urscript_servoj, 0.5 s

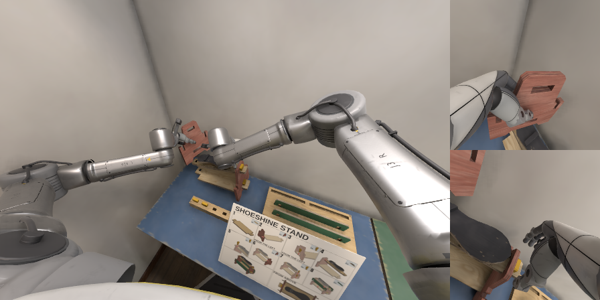R joints 93 14 -107 93 60 -85 115, 630 58 244, -6 -28 -96, 97 -22 1, 82, tips 11 2 133, 25 100 136, 6 100 135, -11 100 131. L joints 31 64 -52 117 18 -62 147, 672 310 280, 51 -55 -67, -53 -81 26, 10, tips 16 -34 135, 25 -60 136, 7 -61 135, -11 -60 131. Torso joints 922. Base. Camera 137 20 803, 69 14 -71, 20 -98 0
servoj([1.6219, 0.2375, -1.8681, 1.6180, 1.0465, -1.4808, 2.0039]) # right
rq_move(54) # right
set_thumb([0.011, 0.002, 0.133]) # right
set_index([0.025, 0.100, 0.136]) # right
set_middle([0.006, 0.100, 0.135]) # right
set_ring([-0.011, 0.100, 0.131]) # right
servoj([0.5344, 1.1212, -0.9012, 2.0359, 0.3174, -1.0752, 2.5703]) # left
rq_move(231) # left
set_thumb([0.016, -0.034, 0.135]) # left
set_index([0.025, -0.060, 0.136]) # left
set_middle([0.007, -0.061, 0.135]) # left
set_ring([-0.011, -0.060, 0.131]) # left
set_torso([0.922])
set_base([0.000, 0.000, 0.0000])

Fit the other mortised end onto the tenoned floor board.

servoj([1.5650, -0.0072, -1.8287, 1.2285, 1.0402, -1.3713, 1.9266]) # right
set_thumb([0.011, 0.001, 0.134]) # right
set_middle([0.007, 0.100, 0.135]) # right
set_ring([-0.012, 0.101, 0.132]) # right
servoj([0.4063, 0.9728, -0.8066, 1.7522, 0.2248, -1.0396, 2.6504]) # left
rq_move(255) # left
set_thumb([0.017, -0.055, 0.128]) # left
set_index([0.023, -0.048, 0.131]) # left
set_middle([0.006, -0.055, 0.133]) # left
set_ring([-0.011, -0.056, 0.129]) # left
set_torso([0.923])
set_base([0.000, 0.000, 0.0001])
